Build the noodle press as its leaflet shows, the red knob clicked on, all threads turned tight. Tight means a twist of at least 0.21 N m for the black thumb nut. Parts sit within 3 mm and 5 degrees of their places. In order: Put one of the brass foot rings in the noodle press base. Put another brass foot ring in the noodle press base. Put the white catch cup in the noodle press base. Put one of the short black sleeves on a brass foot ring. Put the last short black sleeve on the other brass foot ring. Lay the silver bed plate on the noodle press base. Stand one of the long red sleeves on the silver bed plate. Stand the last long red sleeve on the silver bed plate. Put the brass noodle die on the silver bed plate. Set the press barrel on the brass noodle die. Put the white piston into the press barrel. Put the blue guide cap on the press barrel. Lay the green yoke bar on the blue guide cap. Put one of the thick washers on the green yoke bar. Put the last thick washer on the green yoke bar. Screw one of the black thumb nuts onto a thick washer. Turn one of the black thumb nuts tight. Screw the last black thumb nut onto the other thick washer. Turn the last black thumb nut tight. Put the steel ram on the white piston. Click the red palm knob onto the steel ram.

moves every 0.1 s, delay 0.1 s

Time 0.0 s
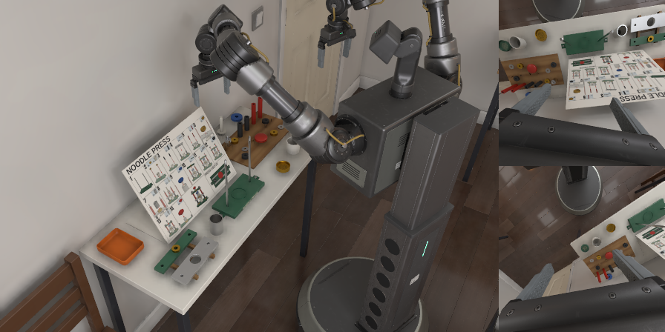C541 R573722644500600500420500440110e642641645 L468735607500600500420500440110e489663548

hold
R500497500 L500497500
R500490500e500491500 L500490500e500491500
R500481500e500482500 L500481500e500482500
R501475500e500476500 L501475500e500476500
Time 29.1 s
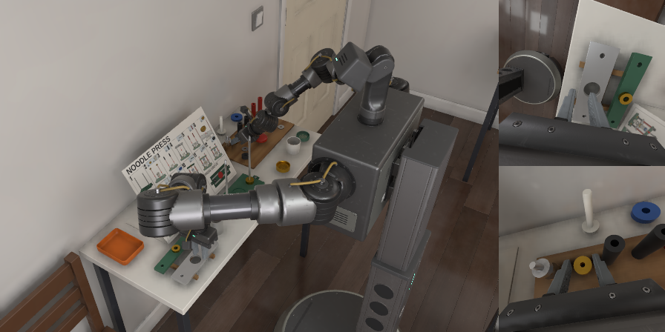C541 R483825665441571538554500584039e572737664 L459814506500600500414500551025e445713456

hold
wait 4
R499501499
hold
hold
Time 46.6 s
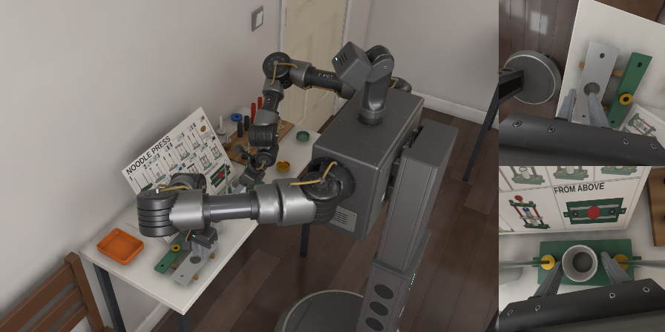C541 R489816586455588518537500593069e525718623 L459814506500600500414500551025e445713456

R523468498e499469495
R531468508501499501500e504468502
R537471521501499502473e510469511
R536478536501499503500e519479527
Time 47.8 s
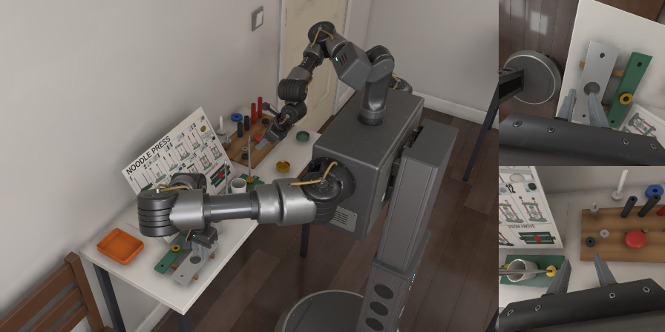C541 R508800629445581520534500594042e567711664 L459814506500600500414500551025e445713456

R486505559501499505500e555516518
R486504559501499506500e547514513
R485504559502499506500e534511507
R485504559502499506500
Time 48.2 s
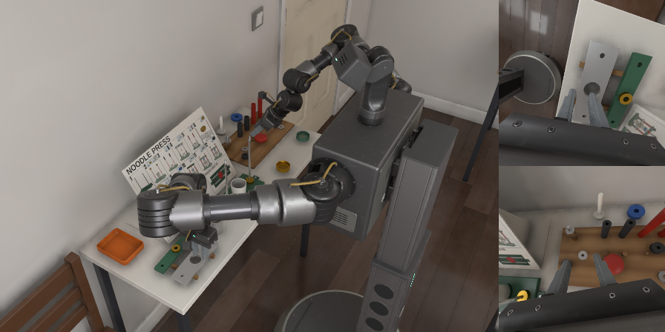C541 R503802653440577521533500594042e589718672 L459814506500600500414500551025e445713456

R484504558501499505500
R484503557501499504500
R485503554501499504500
R488502544501499503500
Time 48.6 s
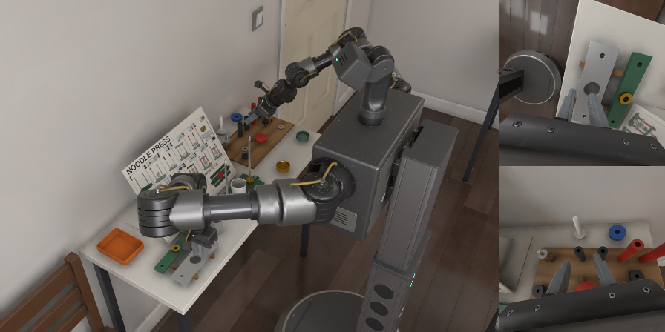C541 R498804676436573522532500595042e597721673 L459814506500600500414500551025e445713456

R492503531
R494501515500499502500
R497500505
hold
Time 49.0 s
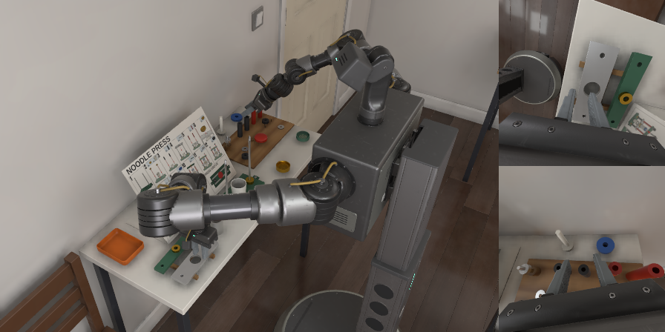C541 R495804687433571522531500595042e596723673 L459814506500600500414500551025e445713456

R499500499
hold
R500500499
R501500500
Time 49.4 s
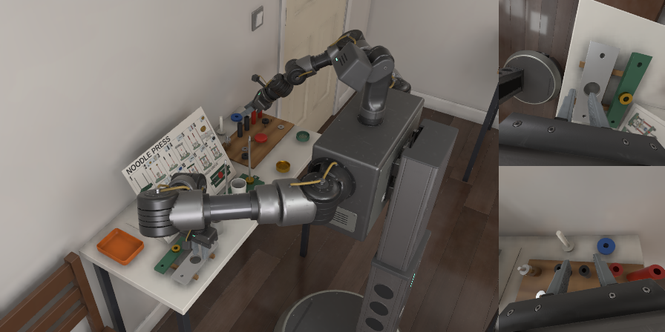C541 R494804687433571522531500595042e596724673 L459814506500600500414500551025e445713456

hold
hold
R501509499
R501519498e494507499
R501526498e492510498
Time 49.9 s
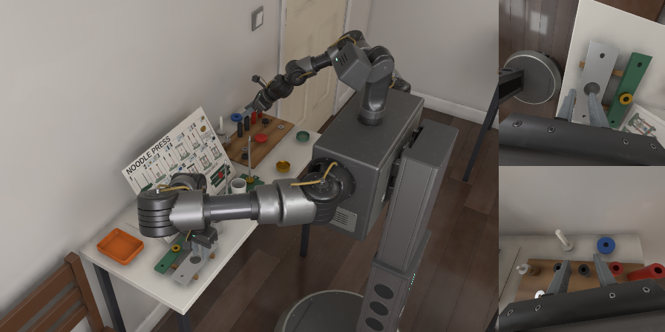C541 R495807687433571522531500595042e596724673 L459814506500600500414500551025e445713456

R500525500e491514497
R500521500
R500517500
R500509500
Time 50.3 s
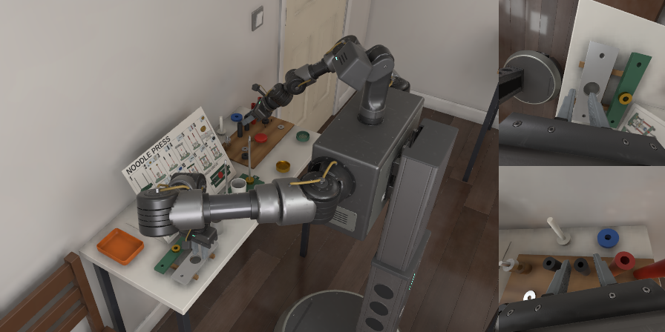C541 R495817687433571521531500595042e593730671 L459814506500600500414500551025e445713456

hold
hold
R500499499501501500467
hold
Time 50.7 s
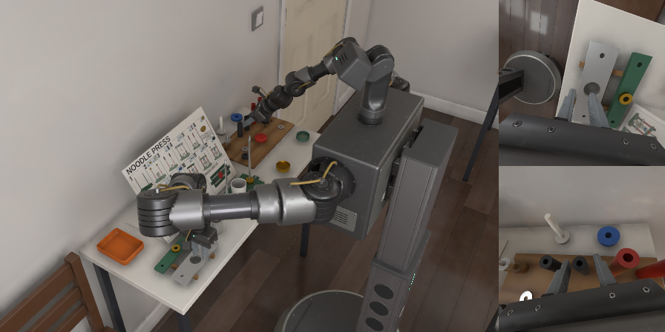C541 R495817686433571522531500595042e593730671 L459814506500600500414500551025e445713456

R500500500500500500500
hold
hold
hold
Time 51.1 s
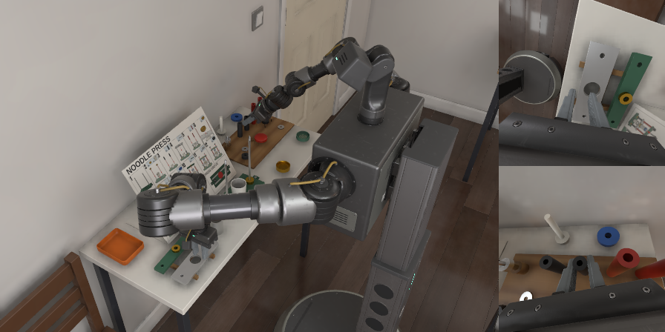C541 R495817687433571522531500595020e593730671 L459814506500600500414500551025e445713456

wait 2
R500490499
R500479499
R500470500
R500466498500499500500
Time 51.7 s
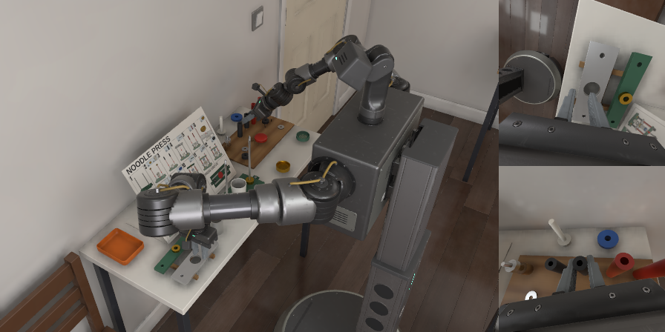C541 R495812686433571522531500595020e594728672 L459814506500600500414500551025e445713456

R499460490500497500500
R498457480500495500500
R497458468500493499500
R496463458500492499500
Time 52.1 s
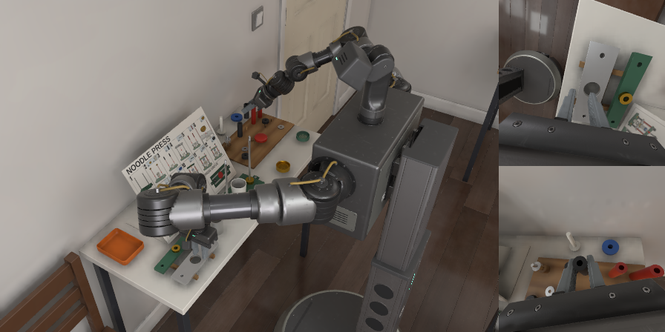C541 R494795679432571518526500597020e598718673 L459814506500600500414500551025e445713456

R494467452500490500500e497478499
R493472449499489500500
R492474446499487500500
R492475445499486500500
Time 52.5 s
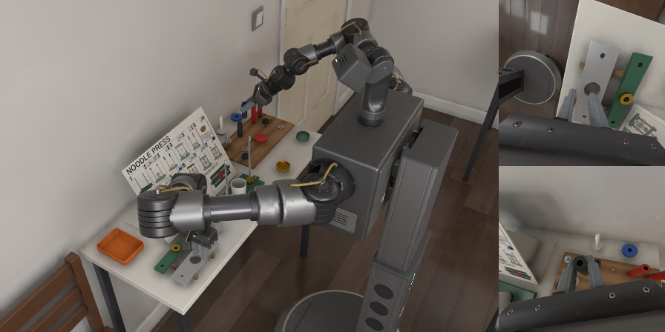C541 R492783660430571508512500599020e596711673 L459814506500600500414500551025e445713456

R494475445500485500500
R495474445500484500500
R497474444500483500500
R499475445500483500500e485482495
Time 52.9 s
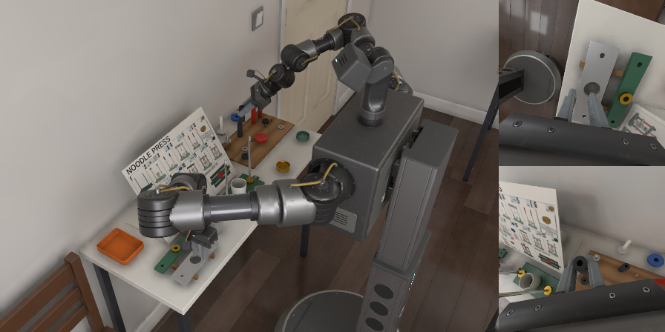C541 R490774641430571496493500600020e593707672 L459814506500600500414500551025e445713456

R502476445500482500500e485480494
R503475445499482500500
R505478446499482499500
R505479450500484500500
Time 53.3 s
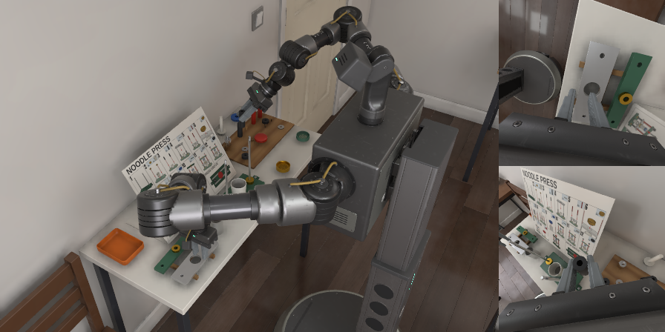C541 R491764617434571477467500594020e586698669 L459814506500600500414500551025e445713456

R505485460500487500500
R503490471500492500500
R502495482499495500500
R502497489500497500500
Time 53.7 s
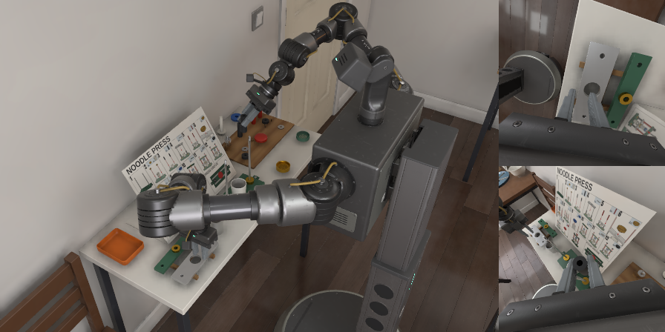C541 R492759604437571468455500589020e581695667 L459814506500600500414500551025e445713456

R501499495
hold
hold
hold
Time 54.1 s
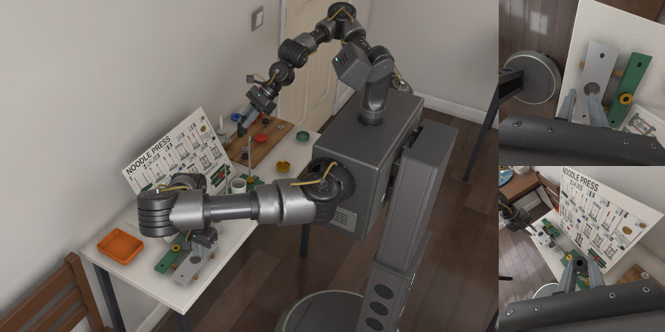C541 R493759603438571468454500589020e580695667 L459814506500600500414500551025e445713456

hold
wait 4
R507501497
R512503494
R513503493
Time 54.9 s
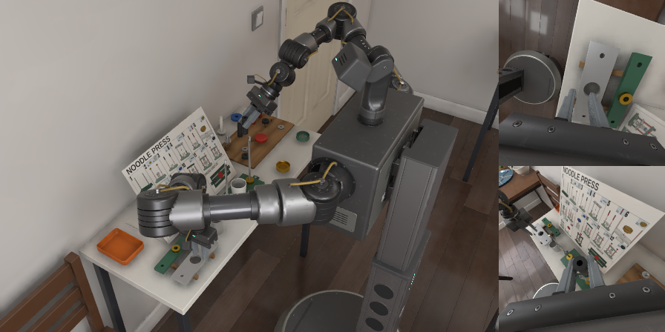C541 R495760602437571468454500589020e581695667 L459814506500600500414500551025e445713456

R510503495
R505504497e500501500
R501506499e499501500
R500507499e498503500
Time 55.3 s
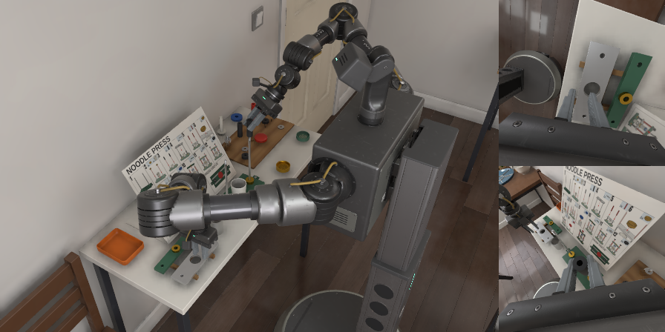C541 R497761600438571468454500589020e581696667 L459814506500600500414500551025e445713456

R500507500e499505501
Re500504501
hold
hold
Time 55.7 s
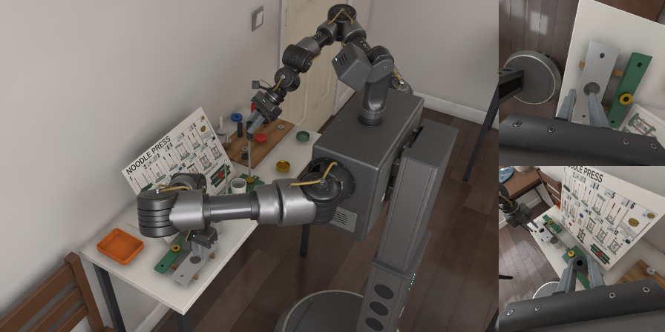C541 R497763600438571468454500589020e581697667 L459814506500600500414500551025e445713456

hold
R500500500
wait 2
R500509500
R500519500499500500500
R500532500
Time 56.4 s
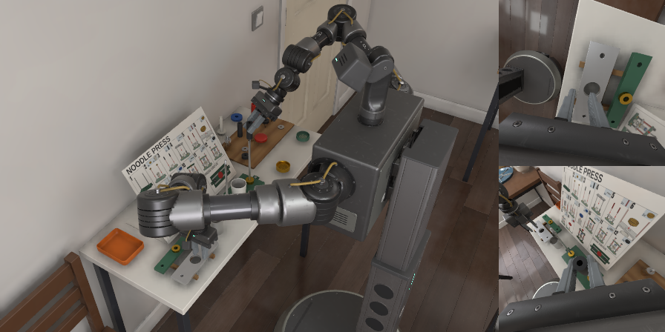C541 R497764600438571468454500589020e581698667 L459814506500600500414500551025e445713456

R500539501e496528503
R501545500
R501548500
R501550500
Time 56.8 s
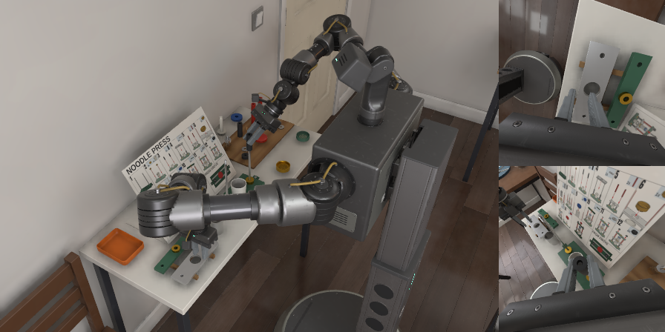C541 R497778600438571467454501589020e579709668 L459814506500600500414500551025e445713456

R501550500
R501549500e499536498
R501547500
R501538500
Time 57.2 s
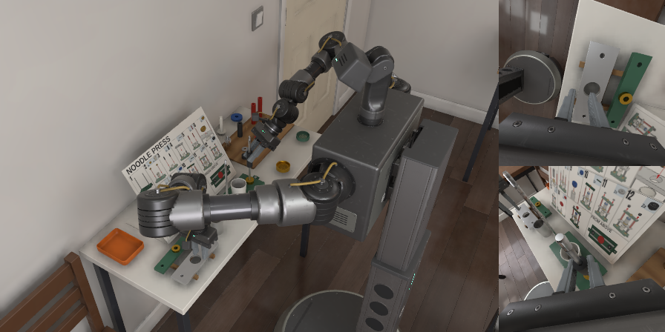C541 R497801600438571467454501589020e578728668 L459814506500600500414500551025e445713456

R501530500
R501520500
R500514500500500500514
R501508500
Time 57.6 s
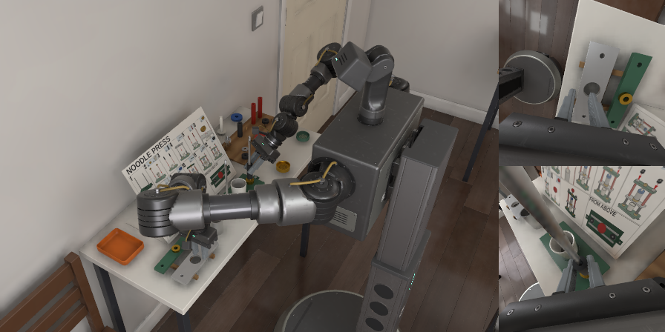C541 R497812600438571467454501589020e578735667 L459814506500600500414500551025e445713456

hold
R500500500
hold
hold
hold
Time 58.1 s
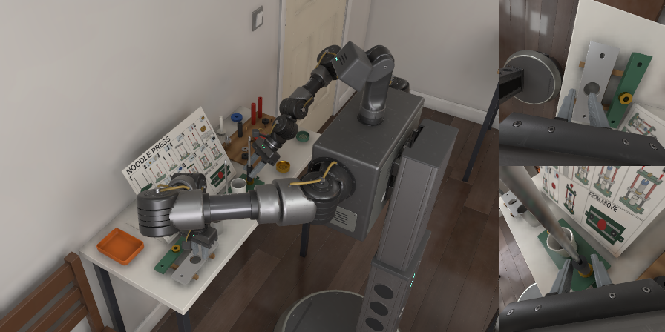C541 R497813600438571467454501589034e578736667 L459814506500600500414500551025e445713456

R507492504
R514484507
R519479510
R517480511
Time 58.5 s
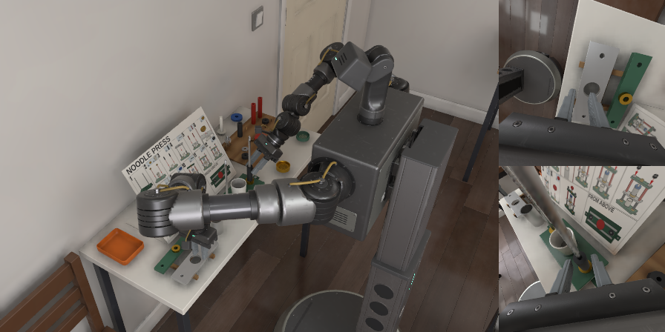C541 R501809602438571467454501589034e581734668 L459814506500600500414500551025e445713456

R508485519500501500500
R499491530500502500508
R492495543500503500500e516487505
R488496553501504500500
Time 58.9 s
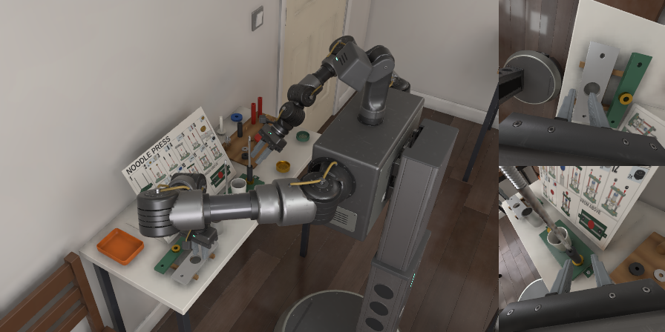C541 R503804611437571468456501590034e589729671 L459814506500600500414500551025e445713456

R486497558501506500500
R485499559500507500500
R485501559500507500500
R485502560500507500500
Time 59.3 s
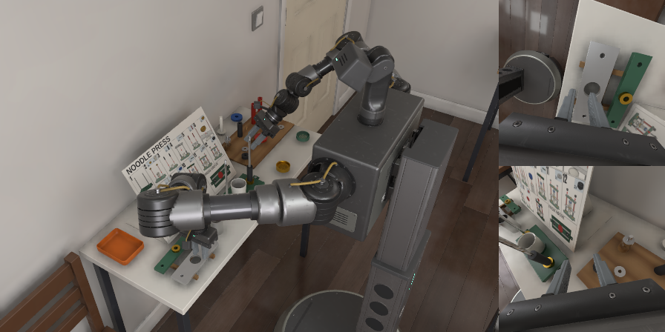C541 R497803636434571474464500593042e595725672 L459814506500600500414500551025e445713456

R485502560500507500500
R485501559500507500500e494497499
R485500558501507500500
R486499555501506500500
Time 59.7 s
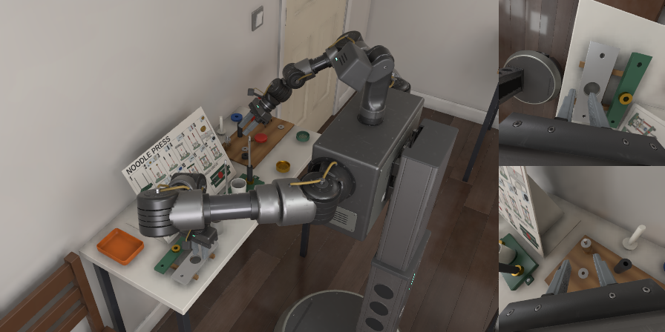C541 R492804657433571479471501596042e595725672 L459814506500600500414500551025e445713456

R489501544501505500500
R492501532
R496501517500502500500
hold
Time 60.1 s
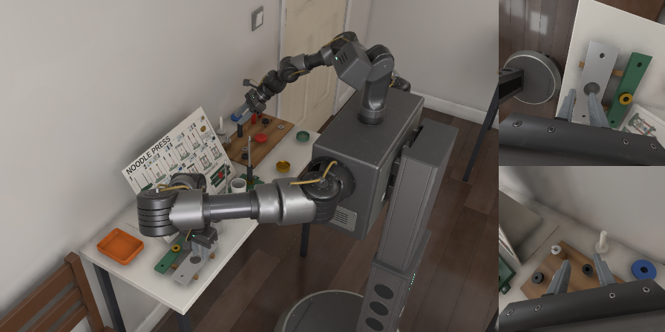C541 R487804674432571483477500597042e590725671 L459814506500600500414500551025e445713456

hold
hold
hold
R500510500
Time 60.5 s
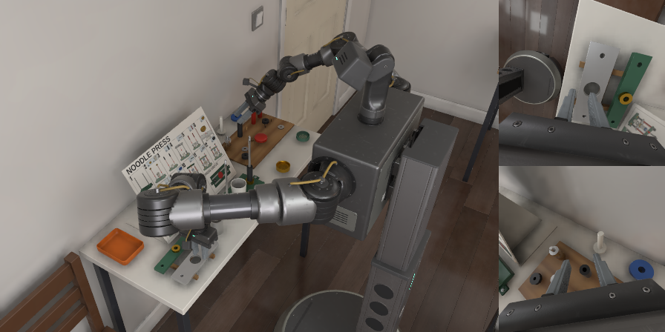C541 R487804674432571484477500597042e590725671 L459814506500600500414500551025e445713456

R500519499
R500526499
R500526499
R500523499
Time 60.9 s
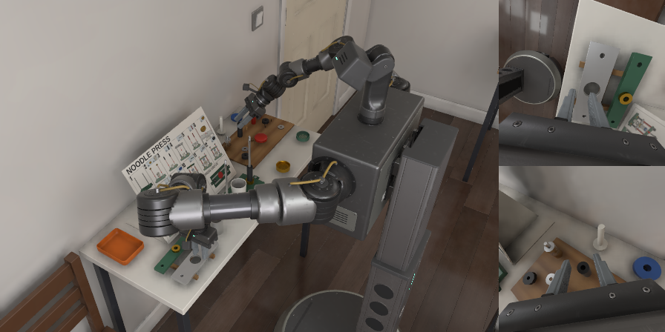C541 R487812673432571484477501597042e588729671 L459814506500600500414500551025e445713456

R500516500
R500508501
R500503500
hold
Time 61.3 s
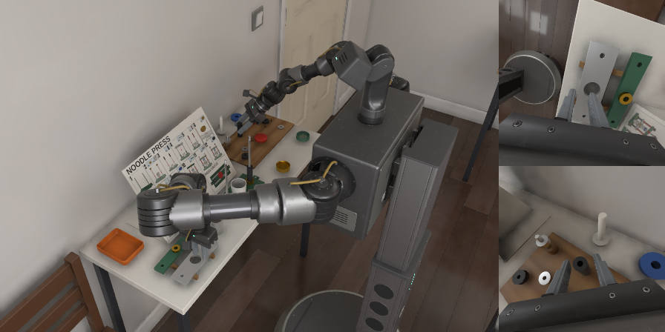C541 R487817673432571484477501597042e587733670 L459814506500600500414500551025e445713456

R500500500501500500467
hold
R500500500500500500500
hold
hold
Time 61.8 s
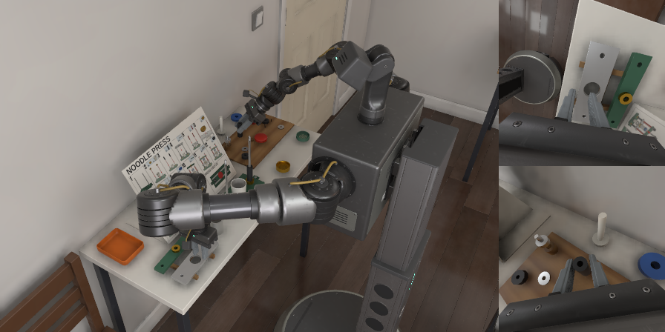C541 R487817674432571484477500597021e587733669 L459814506500600500414500551025e445713456

hold
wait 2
R501489499
R500478499
R500471499
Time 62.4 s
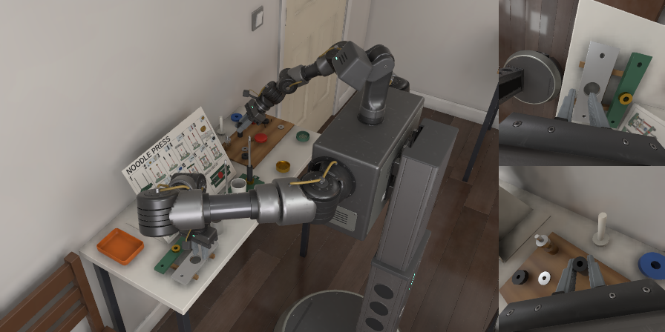C541 R487815673431571484477500597021e588731670 L459814506500600500414500551025e445713456

R500473496
R497476485
R494478471500501500500
R492478458e499484501
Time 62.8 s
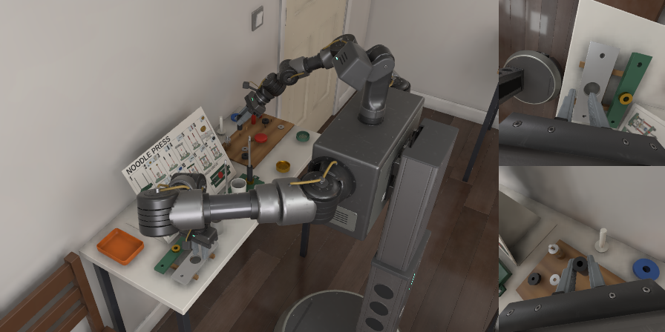C541 R487805670431571484477500597021e590726671 L459814506500600500414500551025e445713456

R490473450500502500500
R490471446
R490470446500502500500
R491471447
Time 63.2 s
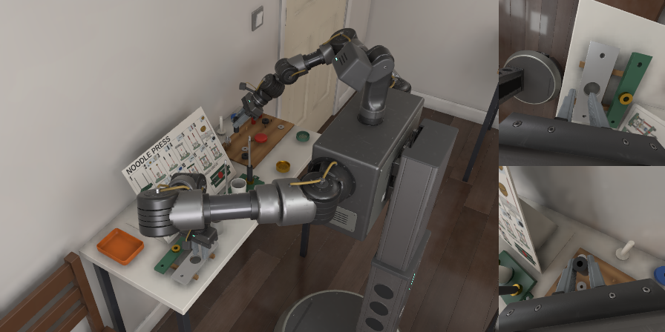C541 R483796653431571486480500598021e588721671 L459814506500600500414500551025e445713456

R491471447499502500500
R492471447e474479492
R493472446500502500500e469477489
R493472445
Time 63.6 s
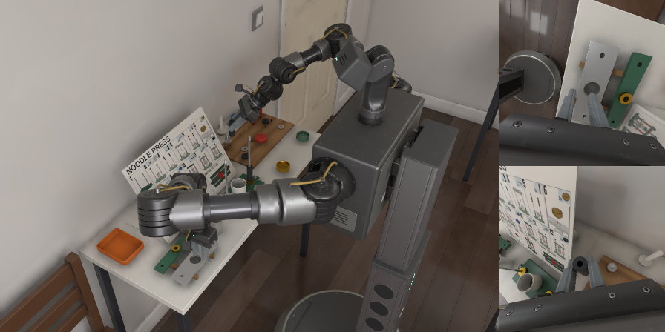C541 R480783630431571487483500598021e577712668 L459814506500600500414500551025e445713456

R493473445500502499500
R493473445
R493474444500501500500
R494476444500501500500
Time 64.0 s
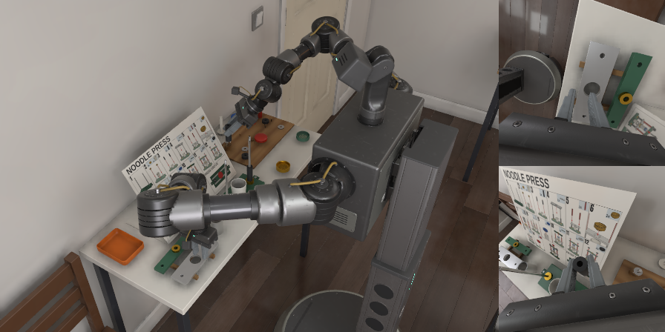C541 R477774611431571489485500599021e566705663 L459814506500600500414500551025e445713456

R494476444e456468462
R494476444500501500500e457464456
R494478447500501500500
R495483456
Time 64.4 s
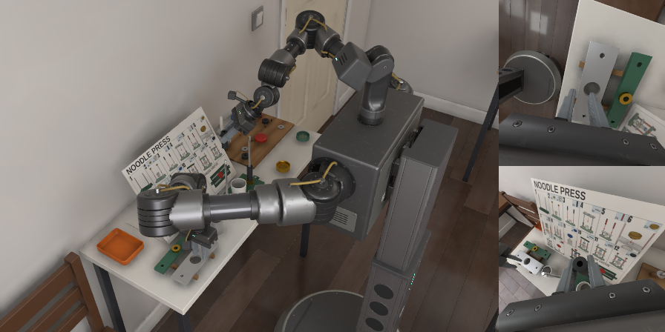C541 R475764589430571490486500599021e549693649 L459814506500600500414500551025e445713456

R496488468
R498493480
R499496488
R500499495
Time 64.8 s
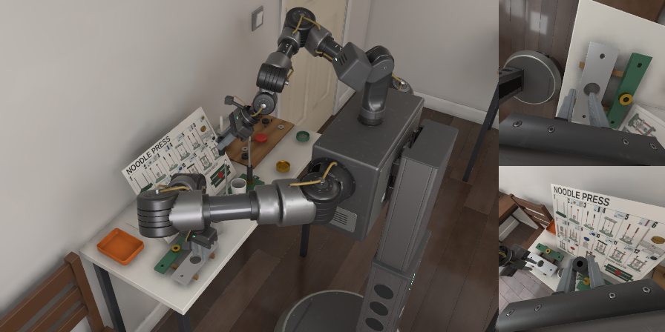C541 R473759575430571491487500599021e540686636 L459814506500600500414500551025e445713456

R500500498
hold
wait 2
R501500500500501500500
hold
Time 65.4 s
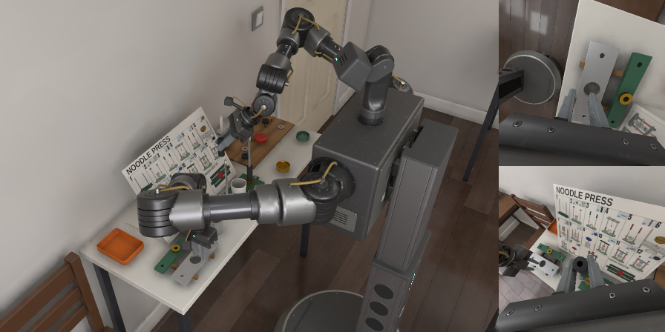C541 R473759573430571490487500599021e539685634 L459814506500600500414500551025e445713456

hold
hold
R505501495
R509503491
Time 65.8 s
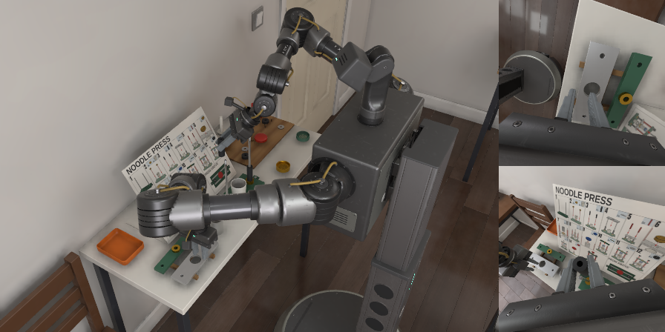C541 R473759573430571491487500599021e539685634 L459814506500600500414500551025e445713456

R509503490
R507503492
R504504496
R502506499
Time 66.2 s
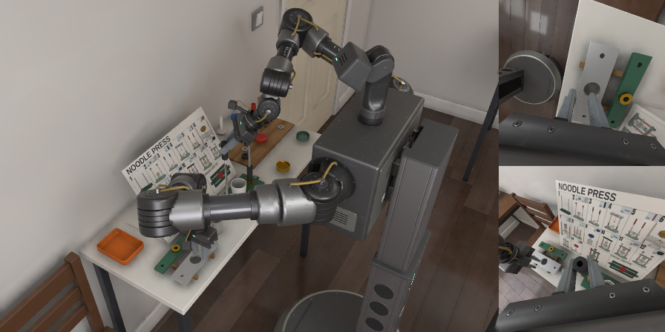C541 R476760570430571491487500599021e537684631 L459814506500600500414500551025e445713456

R500507500
R500507500
hold
hold
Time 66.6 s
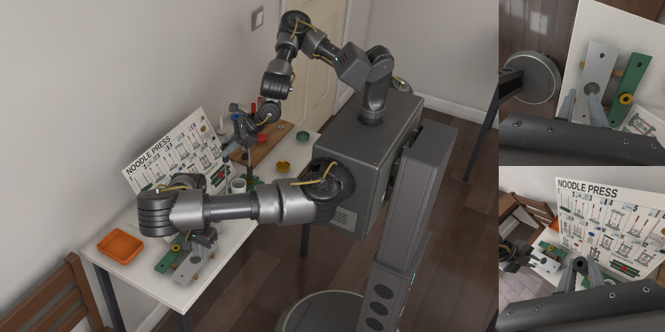C541 R476763570430571491487500599021e536687631 L459814506500600500414500551025e445713456

hold
R501509500
R501519500
R501532500e493525502
